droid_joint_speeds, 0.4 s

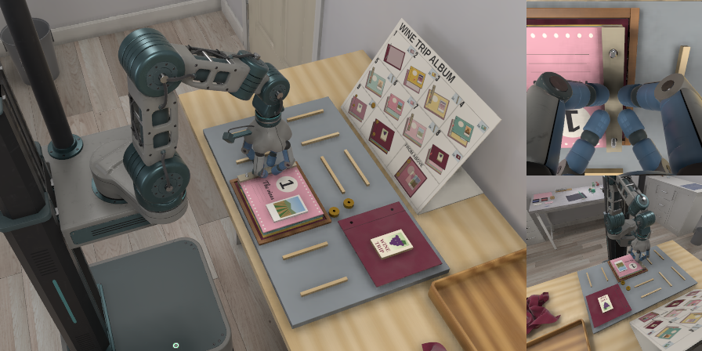R joints 65 -75 -1 130 -1 52 -35, 400 -98 65, -1 1 -100, 70 72 0, 20, tips 0 -20 155, 19 0 155, 0 19 155, -20 0 155. Torso joints 504. Base. Camera 59 -1006 1111, 23 63 -74, 94 -35 0

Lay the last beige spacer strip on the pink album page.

[0.00, 0.00, 0.01, 0.01, 0.00, -0.02, 0.00, 0.97, 0.000, -0.065, 0.030, 0.078, 0.000, 0.050, 0.000, 0.077, 0.050, -0.076, 0.000, 0.050, 0.000, 0.000, 0.000, 0.000]
